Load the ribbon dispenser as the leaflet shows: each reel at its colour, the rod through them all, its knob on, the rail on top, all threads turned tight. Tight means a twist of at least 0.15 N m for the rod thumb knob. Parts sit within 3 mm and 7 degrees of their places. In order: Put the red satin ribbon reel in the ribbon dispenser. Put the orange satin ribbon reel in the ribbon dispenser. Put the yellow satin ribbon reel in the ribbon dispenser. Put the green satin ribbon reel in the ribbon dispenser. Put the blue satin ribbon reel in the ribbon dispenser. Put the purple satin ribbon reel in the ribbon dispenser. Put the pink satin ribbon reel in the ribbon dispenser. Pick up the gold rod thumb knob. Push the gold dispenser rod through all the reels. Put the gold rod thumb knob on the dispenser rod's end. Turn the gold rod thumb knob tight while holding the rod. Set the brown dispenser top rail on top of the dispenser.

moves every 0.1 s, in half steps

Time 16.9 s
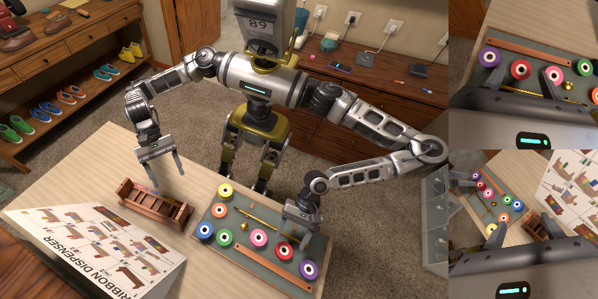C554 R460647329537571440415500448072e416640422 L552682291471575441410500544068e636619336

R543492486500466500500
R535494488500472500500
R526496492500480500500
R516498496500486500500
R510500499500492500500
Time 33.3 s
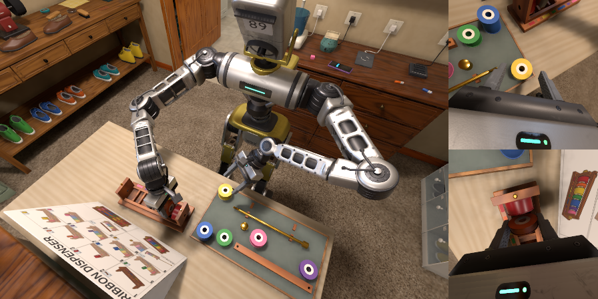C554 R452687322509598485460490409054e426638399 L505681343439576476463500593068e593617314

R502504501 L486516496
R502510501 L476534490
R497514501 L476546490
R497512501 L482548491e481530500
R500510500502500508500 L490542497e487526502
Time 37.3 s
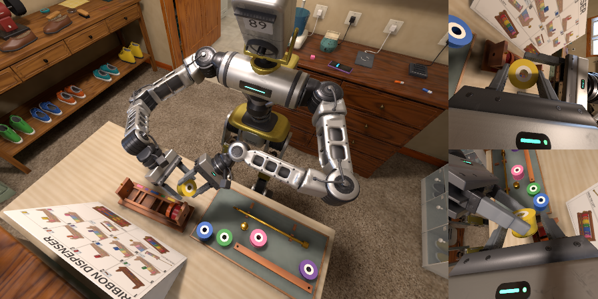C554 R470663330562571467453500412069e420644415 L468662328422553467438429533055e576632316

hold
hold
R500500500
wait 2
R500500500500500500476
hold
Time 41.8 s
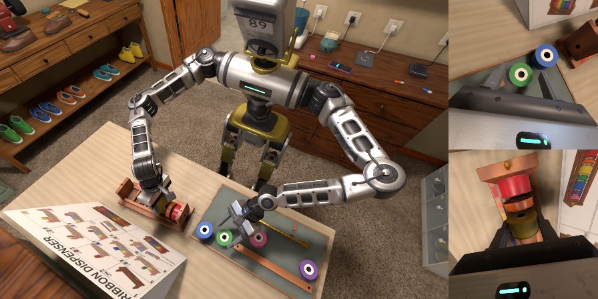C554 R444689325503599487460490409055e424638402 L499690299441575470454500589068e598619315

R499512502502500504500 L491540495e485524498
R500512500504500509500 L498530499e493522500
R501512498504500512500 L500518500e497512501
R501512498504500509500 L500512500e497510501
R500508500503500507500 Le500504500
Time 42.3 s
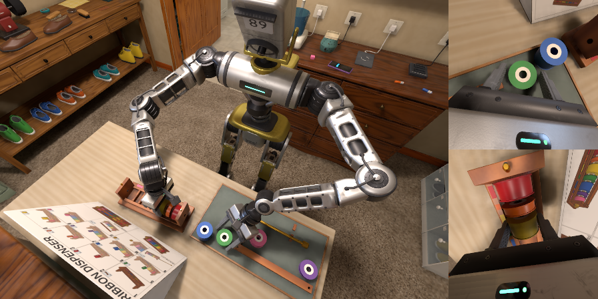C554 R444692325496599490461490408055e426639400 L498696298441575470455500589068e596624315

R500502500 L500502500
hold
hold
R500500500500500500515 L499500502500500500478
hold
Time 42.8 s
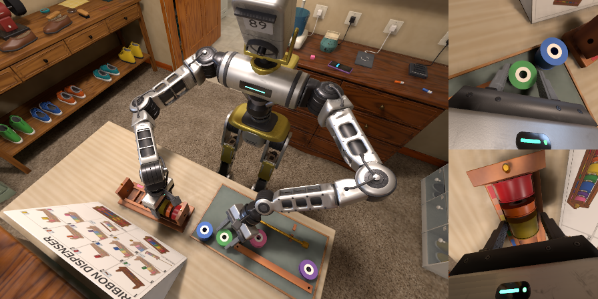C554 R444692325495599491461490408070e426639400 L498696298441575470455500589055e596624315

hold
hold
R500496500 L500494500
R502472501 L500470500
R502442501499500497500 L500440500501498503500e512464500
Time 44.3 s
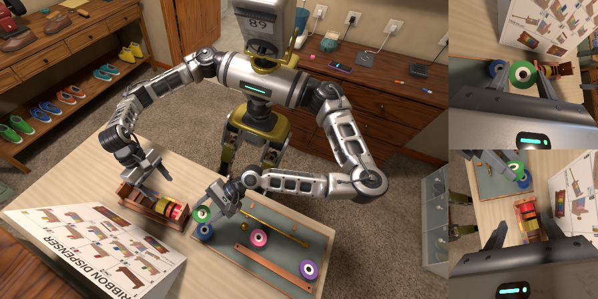C554 R451657327544586474455496411070e420634408 L479670311428562470435453560055e590624314

R519470500488502465500 L458482526522478522500e473536502
R525478497488502465500 L458482526522478522500e467536504
R541508487491502473500 L457482525522478522500e462532505
R554538477493502484500 L457478525520480521500
R549544476498500492500 L462474524514486515500
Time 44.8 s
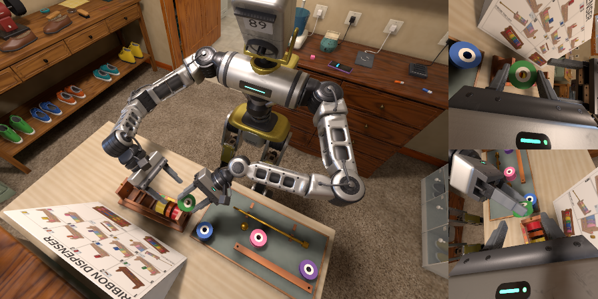C554 R460657324562571467453500412070e421641411 L469666317423554467437433538055e581633316

R536536482 L468474518508492507500
R521524489 L478480513
R510514495 L489488507
R504506498 L496494502
R503502499 L497498501
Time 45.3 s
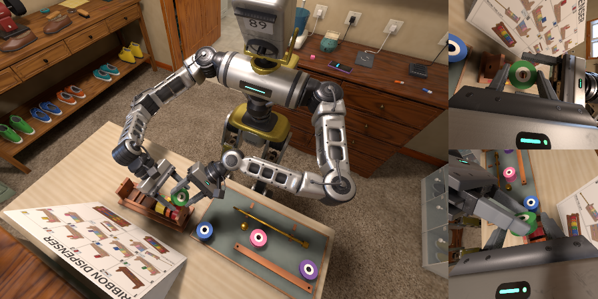C554 R465663321563571467453500412070e423644408 L464661320422553466437430533055e575634316

hold
hold
hold
R500500500500500500476
hold
hold
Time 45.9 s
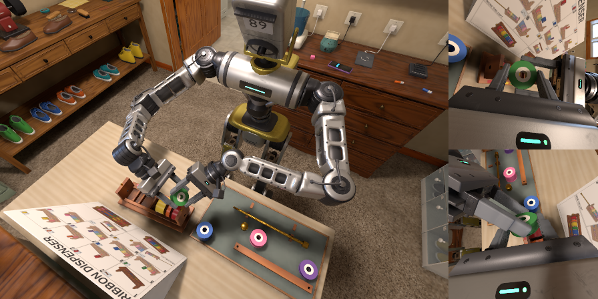C554 R466663321563571467453500412055e423644408 L463661320422553466437430533055e575634316

hold
hold
hold
L502500501500500500513
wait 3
L509488494
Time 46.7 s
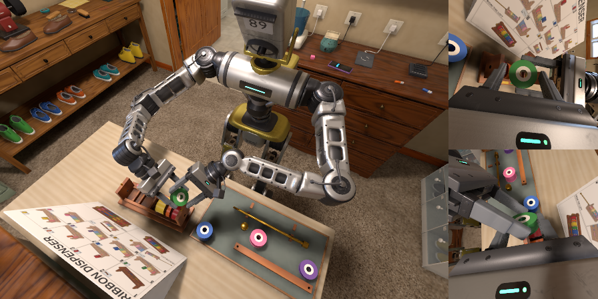C554 R465663321563571467453500412055e423644408 L464661320422553466437430533068e575634316

L525470485
R492500502501500505500 L541466478495504497500
R478502505505500515500 L549480473487512487500e550454491
R464504509508498526500 L544502473482516480500
R453506511509498531500 L531522479478518478500
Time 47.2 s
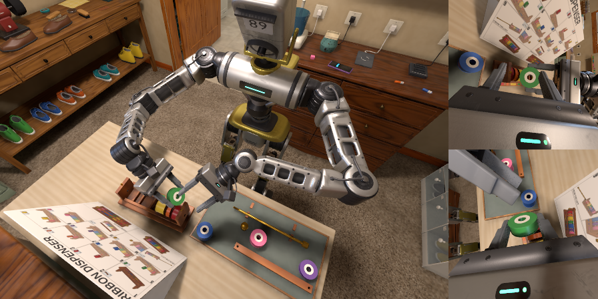C554 R461664322555578469453498412055e422641408 L474656314424556467435438544068e585625314

R448506513510498534500 L523536486478520478500
R445506513512498535500 L520540486478520478500
R445504513512498538500 L520540486478518478500
R444504515512498538500 L520542486478518478500
R444512515512498535500 L520542486477518477500e501482498
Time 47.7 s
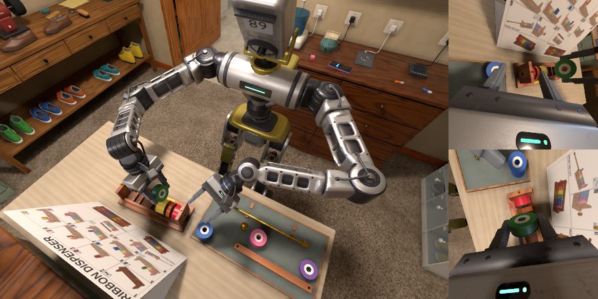C554 R448665326530593478456493410055e420633406 L479666311430564467434460564068e587623314

R442524514512498535500 L520540486477520477500e498484499
R453548511509498531500 L520538486478520478500e500492500
R469576509506498520500 L522540487478518478500e496494500
R482586506504498509500 L519536488479516480500e498492499
R492570502 L513528489484514483500
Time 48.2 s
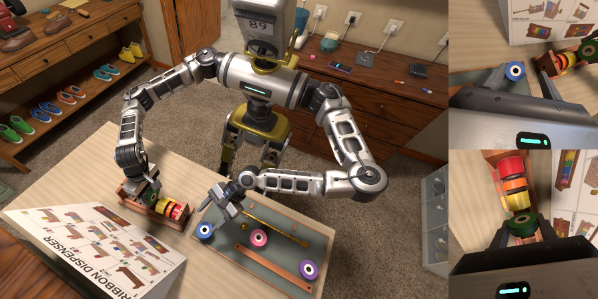C554 R436680329506599487460490409055e421635407 L485677307439571464443491581068e587620314

R498544499499500502500 L509518494490510489500
R500526500 L507512497494506494500
R502512501 L504506498496502495500
R500504500 L501504498
hold
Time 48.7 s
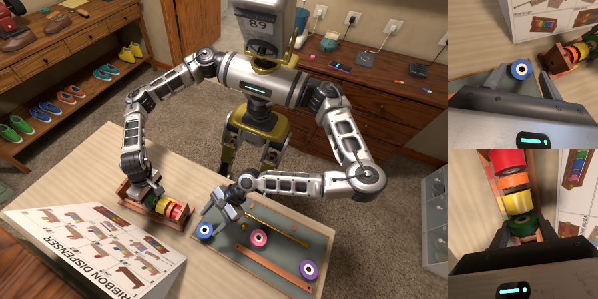C554 R436687329505599487461490409055e421638407 L486680306442573463447500585068e586619314

hold
hold
hold
R503504499 L490516494
R503508499500502500500 L478532487
R500512500 L476546485
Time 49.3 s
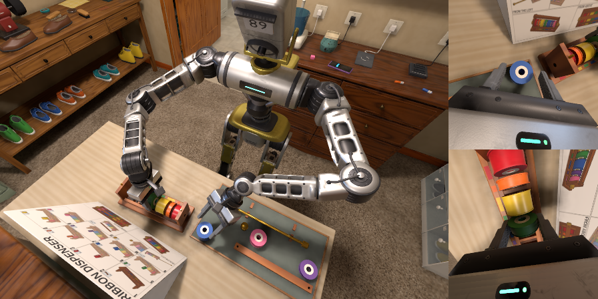C554 R436688329505599487460489409055e421638407 L483685304442573463446500584068e583622314

R497512501 L483548490
R500512500501500505500 L493540496
R501512498505500510500 L498528499e495510501
R503512499506500513500 L500518500
R503512499504500512500 L501512498
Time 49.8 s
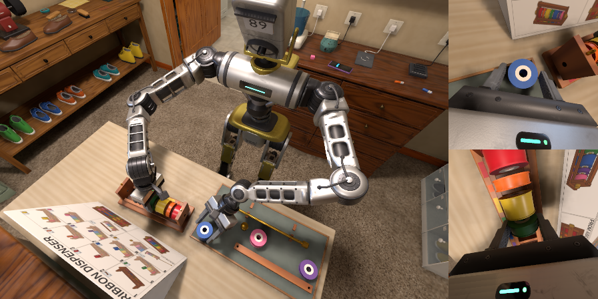C554 R436692329497599490460490409055e423638405 L482694303442573463446500584068e580627314

R503508499 L500506500
hold
hold
R499500502500500500515 L500500500500500500478
hold
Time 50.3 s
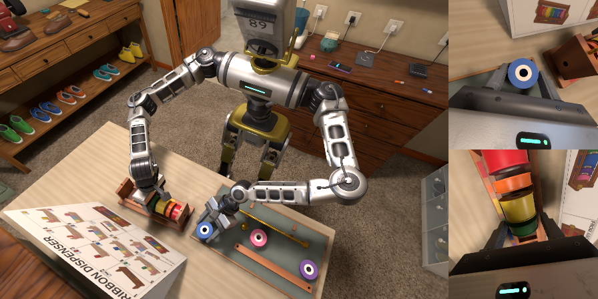C554 R436692329496599490461489409070e423639405 L482694303442573463446500584055e580627314

R500500500
hold
R500494500 L500496500
R500470500 L500472500
R500442500 L500444500502500501500
R505416499499500495500 L494426506506494506500
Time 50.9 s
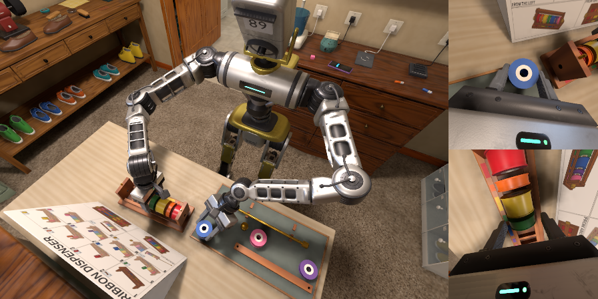C554 R436686329496599490461489409070e422636404 L482688303442573464446499584055e581624314

R508404498497500489500 L487422511512488514500e511468497
R516414496494500480500 L482436515516484519500
R524434496491502469500 L480454518520482521500
R526450495488502465500 L480472518522482522500
R526460495488502465500 L478478517522482522500
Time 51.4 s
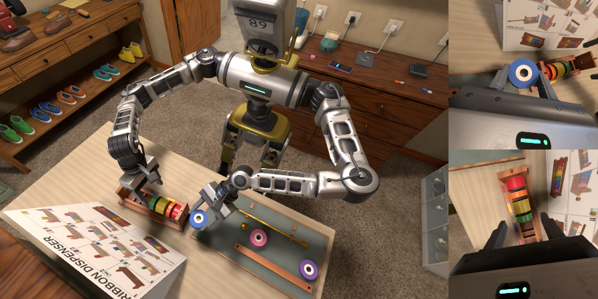C554 R441665328517597483458492410070e420631406 L477673307435568466437477574055e582622314

R529466494488502465500 L478482517522482522500
R526466495490502463500 L480484518522482522500
R526466495490502463500 L480486518520480524500e493524503
R527466493487502464500 L478488517520480524500e491524504
R531470491487502464500 L478486517520482521500e490530505
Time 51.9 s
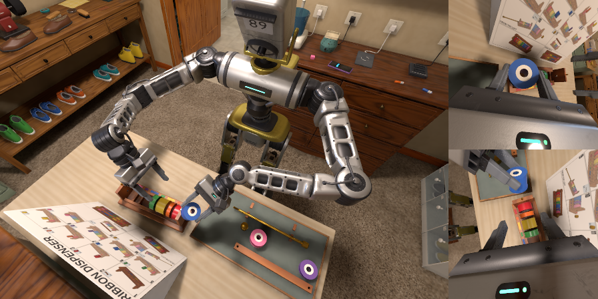C554 R449656326547584472454496411070e419634409 L471669312427560466433450555055e581629315

R537478490488502465500 L480486518520482521500e491534506
R549510481492502474500 L478484517519482523500
R559538472495500485500 L475480518518484520500
R553544474497500493500 L475476518512488514500
R536536482499500497500 L477476514506494509500
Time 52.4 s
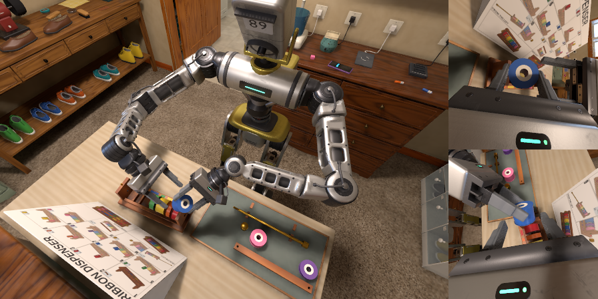C554 R461659321562571467453500412070e422642408 L465664317423552464437431535055e577637316

R520524491 L482482510
R509514494 L491490504
R505506496 L496494502500500500500
R503502499
hold
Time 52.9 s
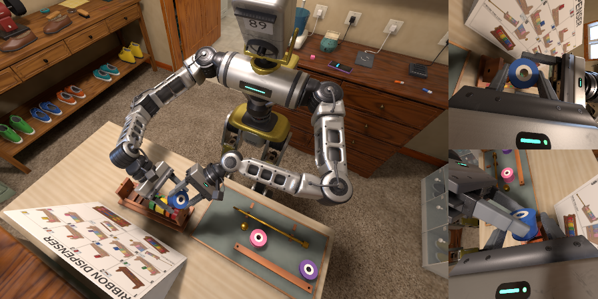C554 R464663319562571467453500412070e424643407 L463661318422551464438429534055e574636317

hold
L500500500
hold
R500500500500500500476
hold
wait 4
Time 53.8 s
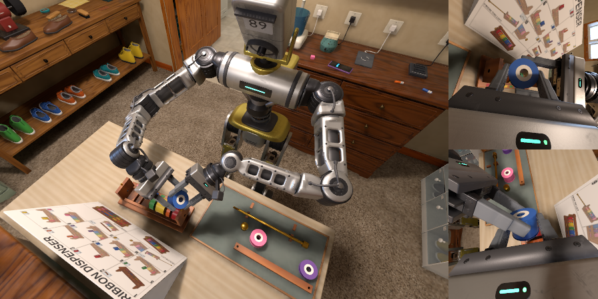C554 R464663319562571467453500412055e424643407 L463661318422551464438429534055e574636317

L500500500500500500513
hold
hold
hold
L509490496
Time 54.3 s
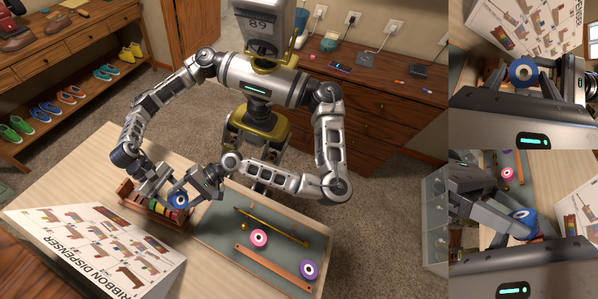C554 R464663319562571467453500412055e424643407 L463661318422551464438429534068e574636317

L527470486
R495500501501500503500 L551462474499498497500e549460488
R484502507504500509500 L575468466498498492500e569458490
R469502512504500516500 L588488462497496486500e579468497
R458504515505498522500 L596512462495496481500e580478504
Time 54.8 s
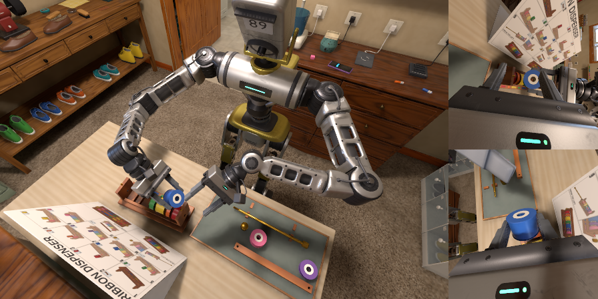C554 R461664320558575468453499412055e422641407 L478654311426555461434433534068e589629315

R453504516508498526500 L597530463493494477500e579482508
R450504517509498527500 L600534462493494477500e578486514
R449502518509498527500 L599534464492494479500e577488519
R449502518509498527500 L599534464492494479500e573490523
R449504518509500527500 L599534464493494477500e571490526
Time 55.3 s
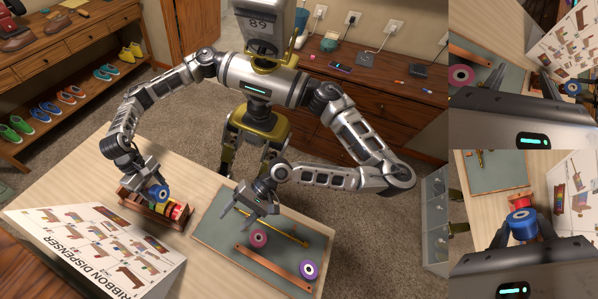C554 R446664326536590476456494411055e420635408 L507664300441566453419452534068e609625319

R449504518509500527500 L600534462493494477500e568488530
R449502518508498526500 L600534462493494477500
R449504518508498526500 L599532464493494477500
R449510518508498529500 L601532465493494477500
R449524518508498529500 L602532463492494479500
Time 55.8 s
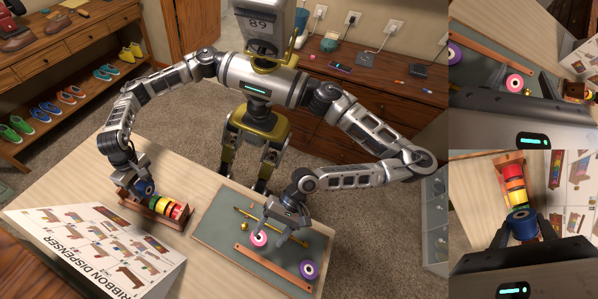C554 R432667331512598484459491409055e418630409 L535672290459573445409473532068e627623328

R458542515507498523500 L600532462492494479500
R472562511504498512500 L600532462493492477500
R485570505503500507500 L599532464495492478500
R493564503 L598530466494494480500
R499548502 L584524469493496481500
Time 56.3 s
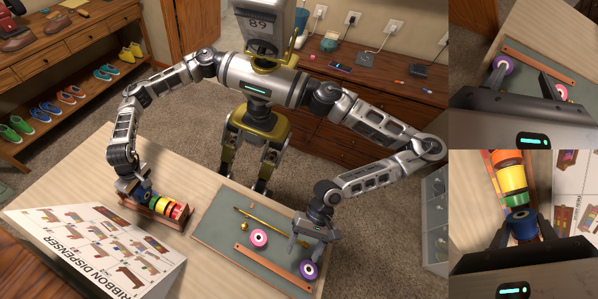C554 R427681333503599488460490409055e418634411 L559680282475575439404491528068e638621339

R500532500 L562518479495496485500
R498520499 L539512486498496492500
R500512500 L523508493499498495500
R500506500 L512504496
hold
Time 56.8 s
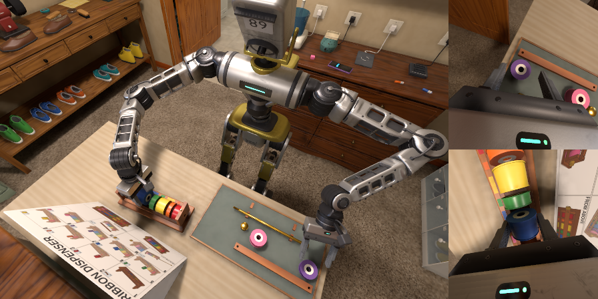C554 R427687333503599488460490409055e419636411 L569683278483575437404500526068e641621342

R500502500
hold
hold
hold
R503504499 L497516486
R503508499498500499500 L492534474
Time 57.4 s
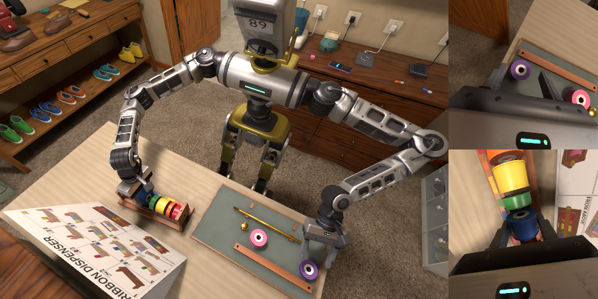C554 R427687333503599488460490409055e419637411 L569683278483575437404500526068e640621341

R500512500 L492546474e478510475
R496512502500500500500 L494548482e478510478
R497512501501500505500 L496540491e486506485
R501512498504500509500 L499530497e491510492
R503512499504500512500 L500518500e495508497
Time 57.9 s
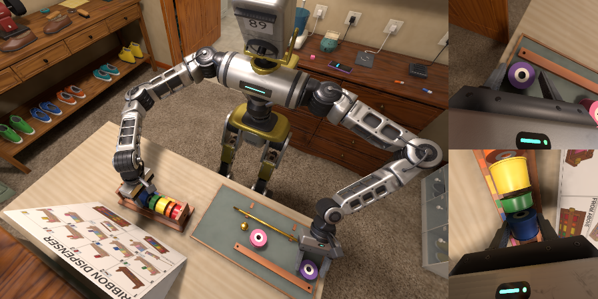C554 R427690333500599488461489409055e419638411 L568695272483575437404500526068e636624337

R503512499504500509500 L502512501e497504498
R500508500503500507500
R500504500 L500502500
hold
hold
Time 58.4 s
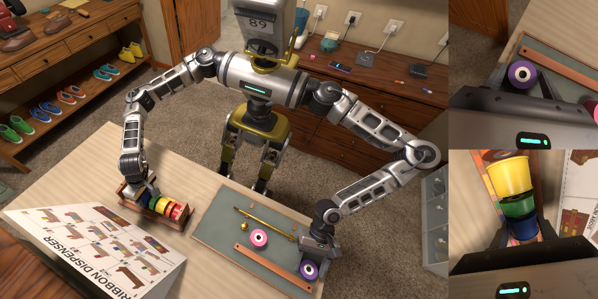C554 R427692333495599490461489408055e420638409 L568697273483575437403500526068e636624336

hold
R500500500500500500515 L500500500500500500478
hold
hold
hold
R500494500 L500496500
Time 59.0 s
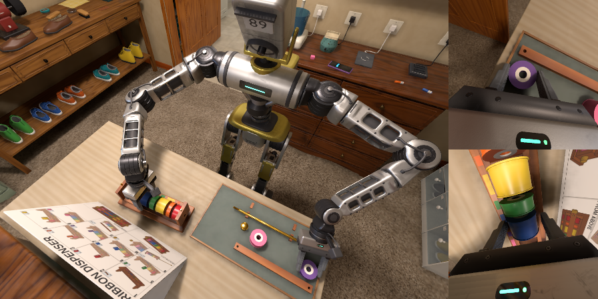C554 R427692333495599490461489408070e420638409 L568697273483575437403500526055e636624336

R500474500 L500472500
R500446500 L497444501
R503420499499500497500 L486422508502500504500
R512408496499500495500 L467416515504502509500
R536416491495500485500 L440432526507506516500
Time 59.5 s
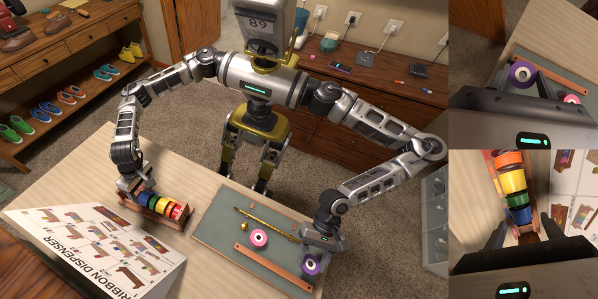C554 R428677332497599490461489409070e419632409 L564682274480576438404496527055e638621339

R559432487492502474500 L416458538508508521500
R571452482491502469500 L404476547511508525500
R575464480490502466500 L400482549511508528500e471500471
R577470481490502466500 L400486549511508528500
R575468480487502467500 L398484548509508527500
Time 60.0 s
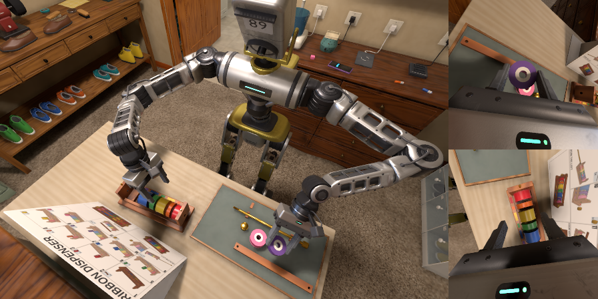C554 R449662327527594480457493410070e420631406 L537674288456573448410470532055e631621332

R575468480487502467500 L400484549511508528500
R577468481490502466500 L400484549511508528500
R577468481490502466500 L401484548511508528500e453514469
R575470480488502465500 L401482548509508527500e446518470
R579476478489502468500 L403482549509508527500e444524473
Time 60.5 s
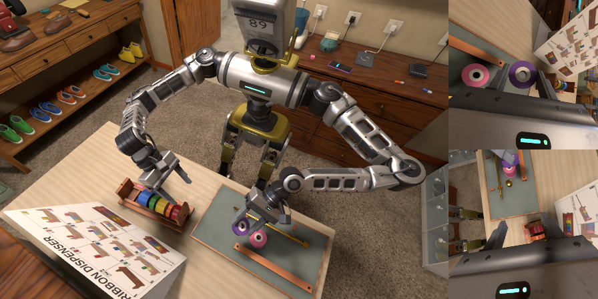C554 R469654322554579470453498412070e423636404 L510669301435564459424445534055e618626324

R581488474490502470500 L403484549511508528500e442528476
R576518471493500481500 L407480546509508527500e440528480
R564546471496500491500 L415478544508508521500e440526483
R548548475499500497500 L435474533505504515500e450516486
R531534484 L461474521
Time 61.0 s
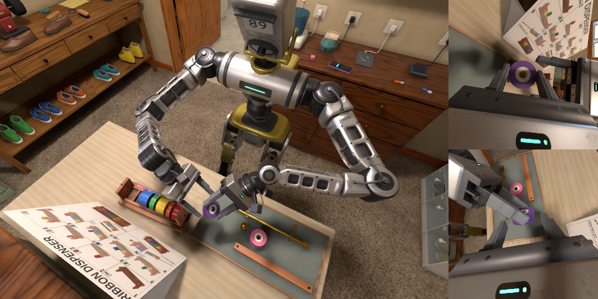C554 R486661315563571467453500412070e429644398 L488663312422554467437429533055e603632318

R517520491 L482480510
R509512496 L491490504500502500500
R504506498 L495496501
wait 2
R500500500
hold
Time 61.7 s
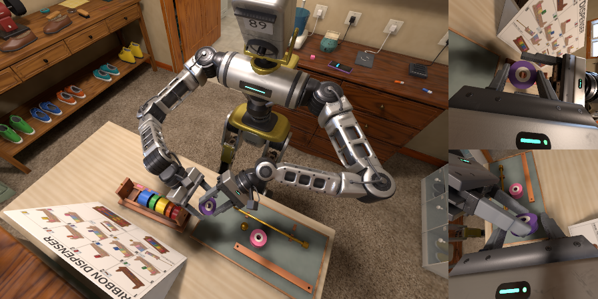C554 R488663314562571467453500412070e431645397 L486661313422553468438429534055e600632317

hold
R500500500500500500476
hold
hold
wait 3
L500500500500500500513
